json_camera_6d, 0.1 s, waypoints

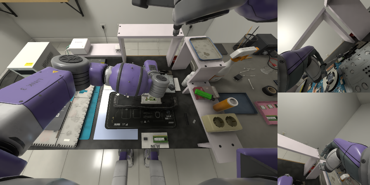R 123 -207 289, 16 7 98, 34 -94 1, 24, tips 15 28 124, 24 67 125, 6 66 125, -10 40 66. L 53 -124 549, -21 2 98, -5 100 -3, 0, tips 18 -40 106, 19 -57 107, 6 -45 62, -10 -44 55. Base. Head 0 63. Camera 500, 0 -45 -89
{"right": {"position": [0.123, -0.207, 0.289], "rotation": [-0.928, -0.331, 0.174, 0.338, -0.941, 0.014], "gripper": 0.024, "thumb": [0.015, 0.028, 0.124], "index": [0.024, 0.067, 0.125], "middle": [0.006, 0.066, 0.125], "ring": [-0.010, 0.040, 0.066]}, "left": {"position": [0.053, -0.124, 0.549], "rotation": [0.977, 0.051, 0.209, -0.046, 0.999, -0.029], "gripper": 0.000, "thumb": [0.018, -0.040, 0.106], "index": [0.019, -0.057, 0.107], "middle": [0.006, -0.045, 0.062], "ring": [-0.010, -0.044, 0.055]}, "base": [0.000, 0.000, 0.000], "head": [-0.001, 1.099]}

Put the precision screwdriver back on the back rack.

{"right": {"position": [0.123, -0.208, 0.289], "rotation": [-0.927, -0.331, 0.175, 0.338, -0.941, 0.014], "gripper": 0.024, "thumb": [0.015, 0.028, 0.124], "index": [0.024, 0.066, 0.125], "middle": [0.006, 0.067, 0.125], "ring": [-0.010, 0.040, 0.066]}, "left": {"position": [0.035, -0.135, 0.548], "rotation": [0.960, 0.106, 0.260, -0.073, 0.988, -0.135], "gripper": 0.000, "thumb": [0.022, -0.064, 0.088], "index": [0.026, -0.031, 0.083], "middle": [0.006, -0.044, 0.063], "ring": [-0.010, -0.044, 0.055]}, "base": [0.000, 0.000, 0.000], "head": [-0.002, 1.097]}
